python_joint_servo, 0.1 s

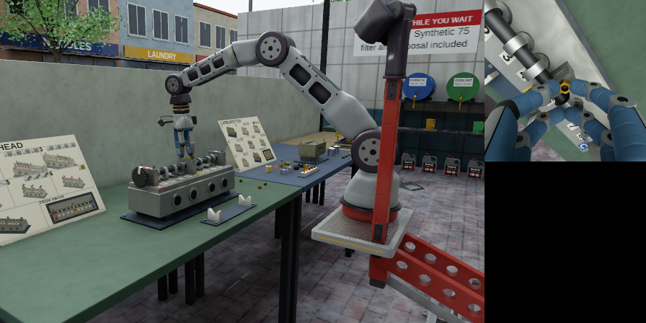R joints -9 42 70 -3 70 44, 947 86 198, -5 -6 -100, 83 -56 -1, 9, tips 18 -12 146, 18 12 146, -18 6 144, -18 -7 144. Torso joints 391. Base. Camera 57 1088 441, 53 -83 -20, -84 -54 2
arm.servo_j([-0.150, 0.739, 1.230, -0.055, 1.228, 0.763])
arm.gripper.move(0.009)
arm.move_thumb(0.018, -0.012, 0.146)
arm.move_index(0.018, 0.012, 0.146)
arm.move_middle(-0.018, 0.006, 0.144)
arm.move_ring(-0.018, -0.007, 0.144)
torso.move(0.391)
base.move(0.000, 0.000, 0.000)

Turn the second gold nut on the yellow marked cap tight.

arm.servo_j([-0.149, 0.740, 1.228, -0.028, 1.246, 1.164])
arm.gripper.move(0.000)
arm.move_thumb(0.018, -0.006, 0.144)
arm.move_index(0.018, 0.004, 0.143)
arm.move_middle(-0.018, 0.002, 0.143)
arm.move_ring(-0.018, -0.004, 0.143)
